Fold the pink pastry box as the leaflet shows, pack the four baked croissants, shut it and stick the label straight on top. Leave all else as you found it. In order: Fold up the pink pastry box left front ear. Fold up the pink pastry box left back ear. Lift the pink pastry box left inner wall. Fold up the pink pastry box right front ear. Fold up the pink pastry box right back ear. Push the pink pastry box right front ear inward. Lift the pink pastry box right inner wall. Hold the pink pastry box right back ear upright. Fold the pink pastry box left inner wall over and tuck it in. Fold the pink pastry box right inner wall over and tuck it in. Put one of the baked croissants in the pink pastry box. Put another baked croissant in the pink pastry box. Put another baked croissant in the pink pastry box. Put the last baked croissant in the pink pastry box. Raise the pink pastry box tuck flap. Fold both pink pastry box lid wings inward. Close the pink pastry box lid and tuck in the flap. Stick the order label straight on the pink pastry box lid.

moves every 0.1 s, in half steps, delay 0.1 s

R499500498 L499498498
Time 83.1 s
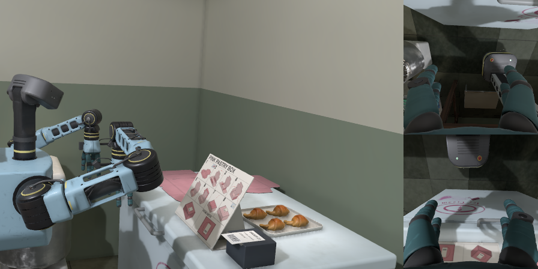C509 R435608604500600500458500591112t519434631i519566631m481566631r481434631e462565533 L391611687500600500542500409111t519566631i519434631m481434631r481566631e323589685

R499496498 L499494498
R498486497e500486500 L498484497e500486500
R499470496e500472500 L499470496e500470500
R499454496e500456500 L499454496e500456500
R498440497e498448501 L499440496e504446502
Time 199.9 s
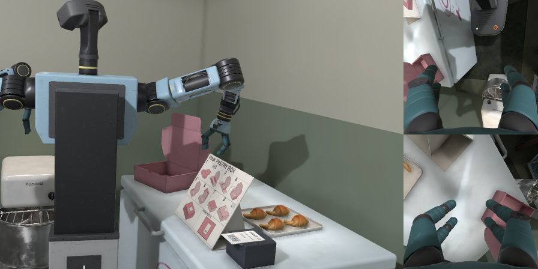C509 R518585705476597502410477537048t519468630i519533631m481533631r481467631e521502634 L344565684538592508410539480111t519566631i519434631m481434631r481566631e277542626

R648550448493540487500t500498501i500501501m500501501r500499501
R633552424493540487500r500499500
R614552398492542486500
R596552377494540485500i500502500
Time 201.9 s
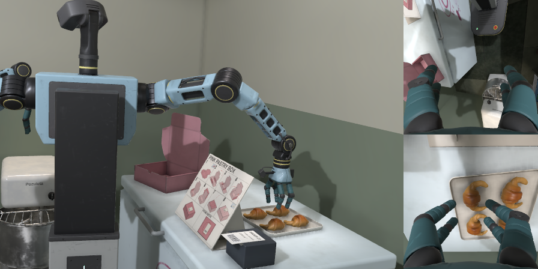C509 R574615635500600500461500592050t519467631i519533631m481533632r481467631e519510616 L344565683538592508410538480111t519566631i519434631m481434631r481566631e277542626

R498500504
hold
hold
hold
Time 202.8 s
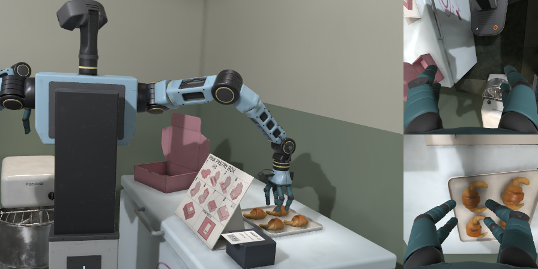C509 R574619635500600500461500592050t519467631i519533631m481533632r481467631e520513617 L344565683538592508410539480111t519566631i519434631m481434631r481566631e277542626

R501588502
R500568500
R497542500
hold
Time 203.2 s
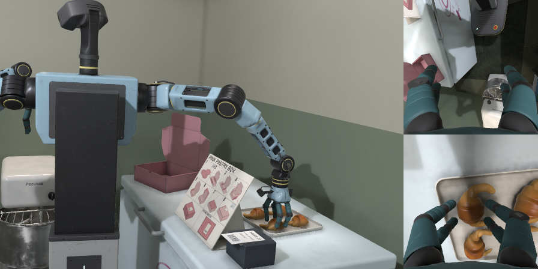C509 R575634636499600500461500592050t519467631i519533631m481533632r481467631e522525620 L344565684538592508410538480111t519566631i519434631m481434631r481566631e277542626

hold
R499500498
hold
hold
Rt500512500i500488500m500489500r500511500
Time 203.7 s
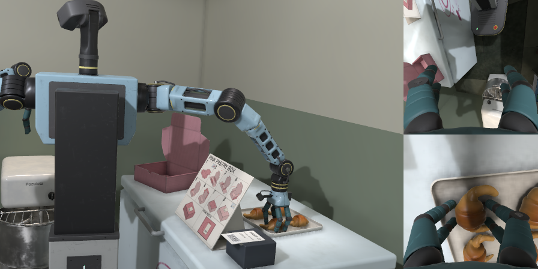C509 R574637636500600500461500592050t519467631i519533631m481533632r481467631e523527621 L344565683538592508410538480111t519566631i519434631m481434631r481566631e277542626

Rt500503499i500495499m500495499r500505499
Rt500504500i500496500m500495500r500504500
Rt500506500i500494500m500494500r500505500
Rt500505500i500495500r500504500
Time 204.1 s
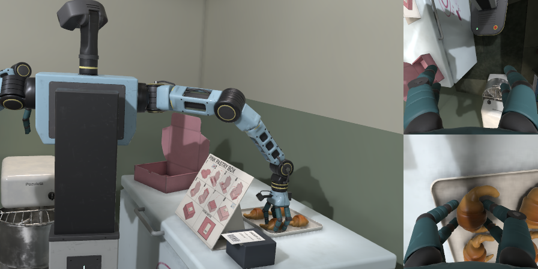C509 R574637636500600500461500592038t519473631i519527631m481527632r481473631e523527621 L344565683538592508410538480111t519566631i519434631m481434631r481566631e277542626

Rt500506500i500495500r500505500
Rt500502499i500497499m500497499r500502500
Rt500505499i500494499m500493498r500506499
hold
Ri500494499
Rt500504499i500495499m500495499
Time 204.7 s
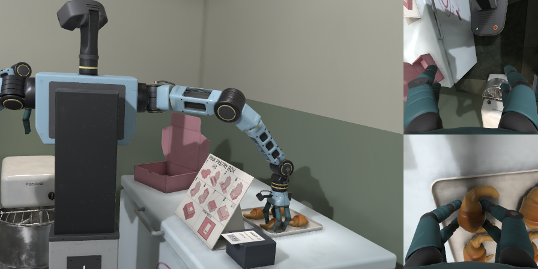C509 R574637636500600500461500592029t519478631i519523631m481522631r481477631e523527621 L344565683538592508410538480111t519566631i519434631m481434631r481566631e277542626

Ri500495499m500495499r500504499
R499470498r500504499
R499420498
R495374506500498500500
R486350522502492499500i500497499m500497499
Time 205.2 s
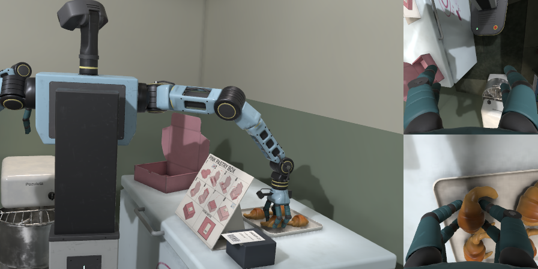C509 R575633636500600500461500592025t519480631i519521631m481520631r481478631e522524620 L344565684538592508410538480111t519566631i519434631m481434631r481566631e277542626

R472360554500480497500t500502500m500498500r500502500
R456390590500466497500i500498500e477406512
R443422622499456496500t500501500i500499500m500499500r500501500
R434444638499450496500
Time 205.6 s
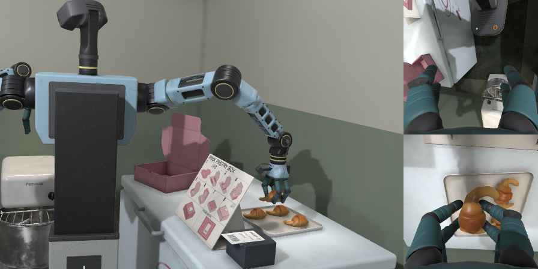C509 R571611642502600500454501589025t519480631i519520631m481520631r481478631e518507617 L344565683538592508410538480111t519566631i519434631m481434631r481566631e277542626

R430456646499448496500
R428460647500446497500r500501500
R427460646500446497500i500499500m500499500
R429460645500446497500
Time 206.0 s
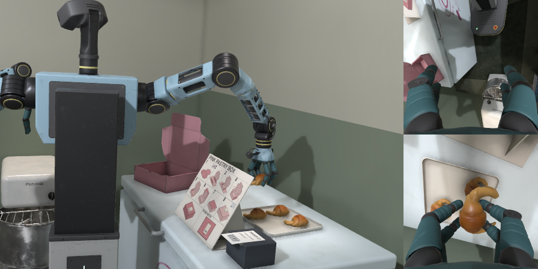C509 R561602666505600499431504572025t519479631i519521631m481520631r481478631e517498625 L344565684537592508410538480111t519566631i519434631m481434631r481566631e277542626

R425462642499446496500r500501500
R421464640501446494500
R410470636501446494500e512506558
R397476628501444494500e512512558
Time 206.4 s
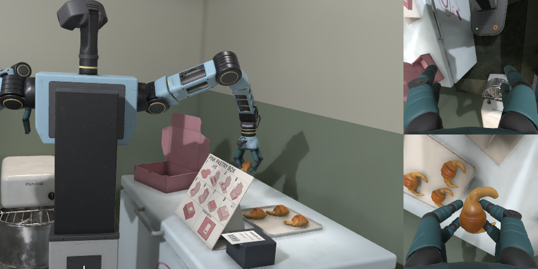C509 R549596689507600500412507547026t519479631i519522631m481521631r481477631e519497633 L344565684538592508410538480111t519566631i519434631m481434631r481566631e277542626

R385486614501444494500e512518558
R373494601499444496500e513526559
R362502589499446496500
R356508581500446497500
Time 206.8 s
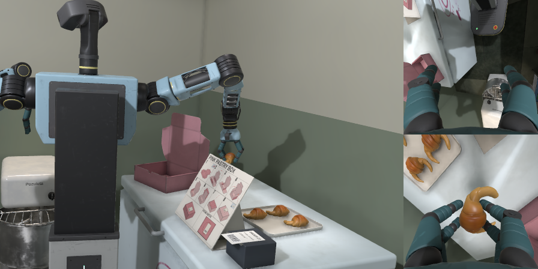C509 R532593710511599502402510518026t519479631i519522631m481521631r481477631e521500643 L344565684538592508410538480111t519566631i519434631m481434631r481566631e277542626

R356514577502446496500
R356518577502446496500
R363524584501446494500
R370530593501444494500
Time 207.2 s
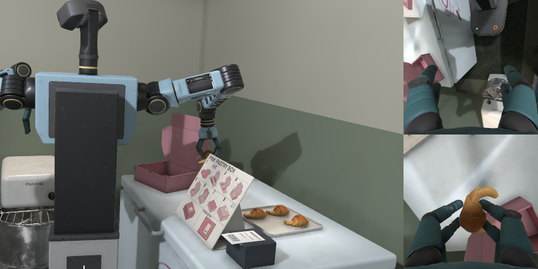C509 R509595723512599505402513487026t519479631i519522631m481521631r481477631e523509654 L344565684538592508410538480111t519566631i519434631m481434631r481566631e276542626

R387540606499444496500
R401550616499444496500
R417558624499446496500e423656602
R430566629501446494500
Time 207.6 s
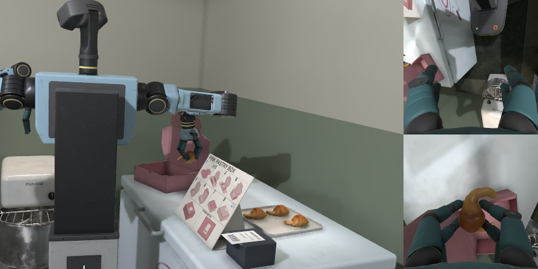C509 R490601740513599508411515457026t519479631i519522631m481521631r481477631e521537670 L344565684538592508410538480111t519566631i519434631m481434631r481566631e276542625

R448556609501454494500
R469536569502470496500
hold
hold
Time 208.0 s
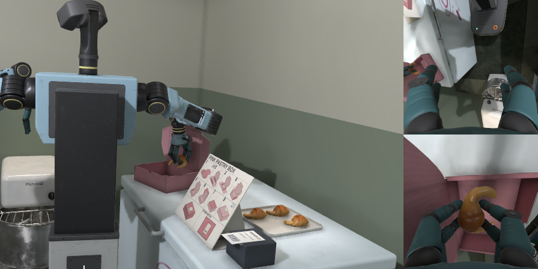C509 R480611759513599510425516435026t519479631i519522631m481521631r481477631e507553685 L344565684538592508410538480111t519566631i519434631m481434631r481566631e276542625

hold
hold
R502500499502500499500
hold
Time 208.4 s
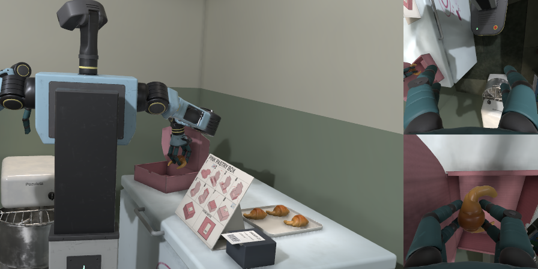C509 R480611760513599511427517434026t519479631i519522631m481521631r481477631e506553685 L344565683538592508410538480111t519566631i519434631m481434631r481566631e276542625

R502520499
R503556498
R502592496
R502614496
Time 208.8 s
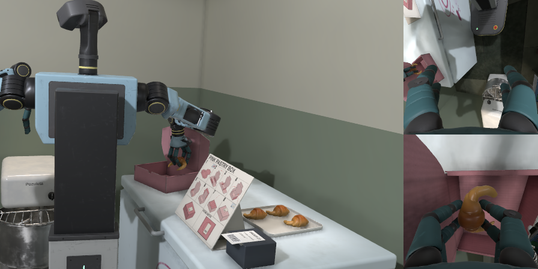C509 R480614760513598512427518434026t519479631i519522631m481521631r481477631e506554685 L344565684538592508410539480111t519566631i519434631m481434631r481566631e276542625

R500608497
R500588497
R500558497
hold
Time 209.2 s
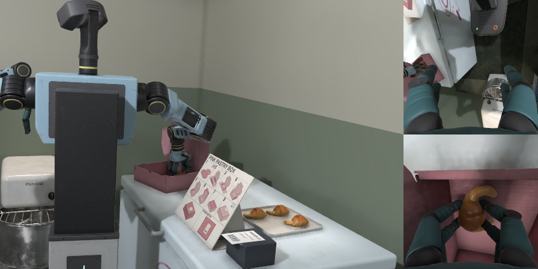C509 R480633760513599511427517434026t519479631i519522631m481521631r481477631e501561685 L344565684538592508410538480111t519566631i519434631m481434631r481566631e276542625

hold
hold
hold
R499498498t500501500r500501500
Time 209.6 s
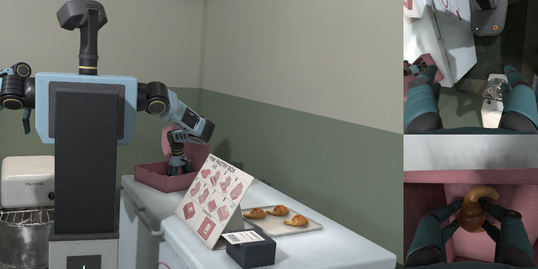C509 R480636760513598512427518434026t519479631i519522631m481521631r481477631e501561685 L344565684538592508410538480111t519566631i519434631m481434631r481566631e276542625

Rt500498500i500502500m500502500r500498500
Rt500492500i500507500m500508500r500493500
Rt500489500i500511500m500511500r500490500
Rt500490500m500510500
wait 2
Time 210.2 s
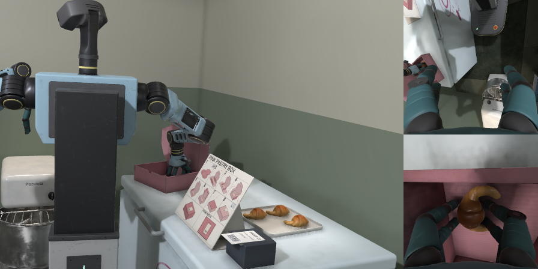C509 R480636760513598512427518434044t519470631i519530632m481530632r481469631e501561685 L344565684538592508410539480111t519566631i519434631m481434631r481566631e276542625

hold
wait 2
R500490497
R500444497
R501392494
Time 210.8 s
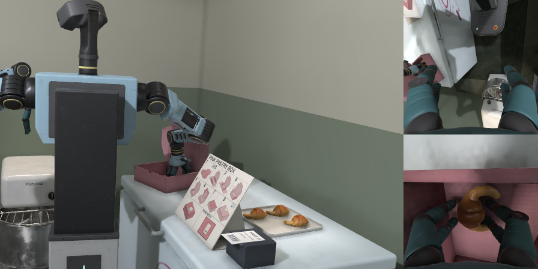C509 R480634760513598512427517434050t519467631i519533631m481533632r481467631e502561685 L344565684538592508410539480111t519566631i519434631m481434631r481566631e276542625

R504354482501506502500
R511346460501512502500
R525364425504526502500
R541390392505538504500
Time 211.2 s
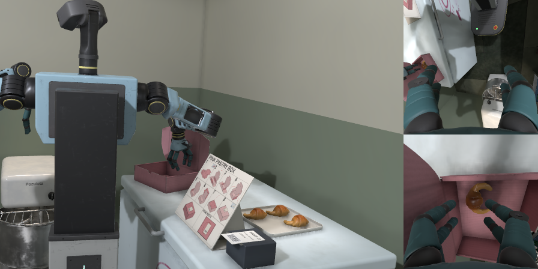C509 R481613757513598513424518437050t519467631i519533631m481533632r481467631e508554683 L344565684538592508410539480111t519566631i519434631m481434631r481566631e276542625

R562418370507548503500
R578436365506552505500
R598450373506556505500e540296395
R616460384506556505500e510306397
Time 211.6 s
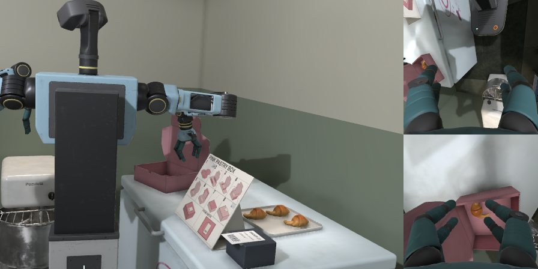C509 R491600738515598514411519459050t519467631i519533631m481533632r481467631e522533668 L344565684538592508410539480111t519566631i519434631m481434631r481566631e276542625

R634468399506558505500e489340399
R646474408506556505500
R652480413506556505500
R653484415508554504500
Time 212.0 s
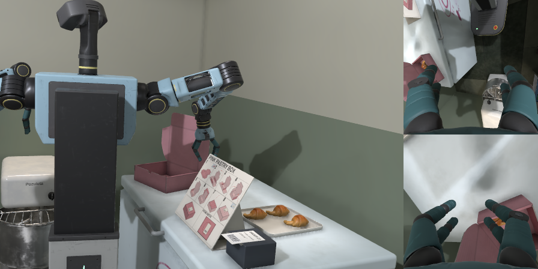C509 R512595721516598513402518490050t519467631i519533631m481533632r481467631e522505652 L344565684538592508410539480111t519566631i519434631m481434631r481566631e276542625

R650490414510554503500
R647496410510554503500
R642506403510554503500
R635514396507554503500
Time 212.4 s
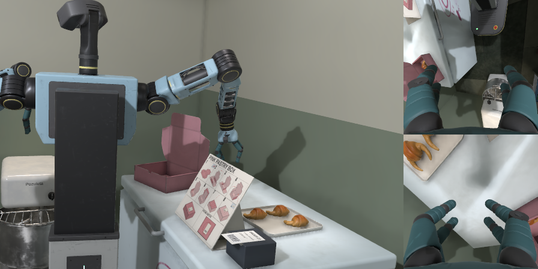C509 R537594707517598514403514521050t519467631i519533631m481533632r481467631e518495640 L344565684538592508410539480111t519566631i519434631m481434631r481566631e276542626

R628524391507554503500
R623532387507554503500
R620538382508554501500
R619542380508554501500
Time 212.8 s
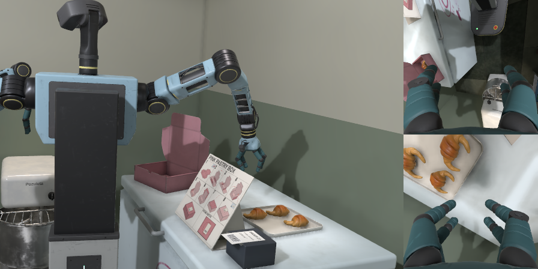C509 R558598690519597512414510549050t519467631i519533631m481533632r481467631e517496632 L344565684538592508410539480111t519566631i519434631m481434631r481566631e277542626

R616542380508552501500
R614544381507552503500
R614544381507552503500
R614544381507552503500
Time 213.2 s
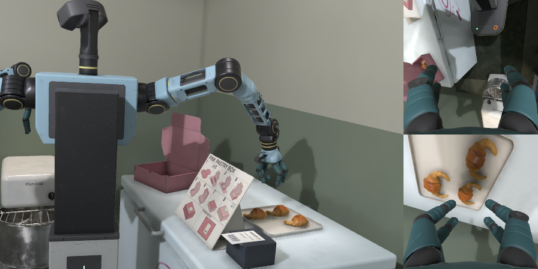C509 R580606668521597511435505576050t519467631i519533631m481533632r481467631e520505625 L344565684538592508410539480111t519566631i519434631m481434631r481566631e277542626

R615544383508554501500
R608542390508550501500
R577530422506536501500
hold
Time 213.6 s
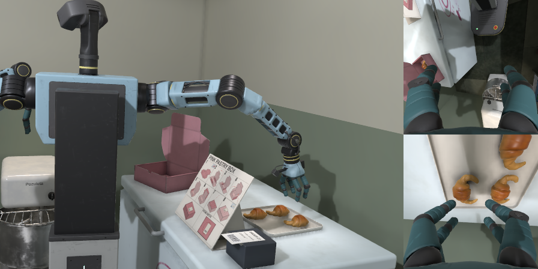C509 R597613650522597510458500591050t519467631i519533631m481533632r481467631e523520623 L344565683538592508410539480111t519566631i519434631m481434631r481566631e277542626

R512502486
hold
hold
hold
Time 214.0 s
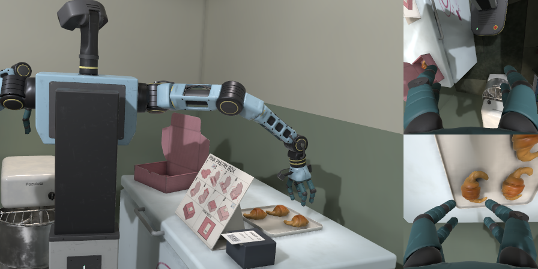C509 R599613648522597510461500592050t519467631i519533631m481533632r481467631e523522624 L344565684538592508410538480111t519566631i519434631m481434631r481566631e277542625

R500534500
R502568499
R500594500500502500500
R501600502
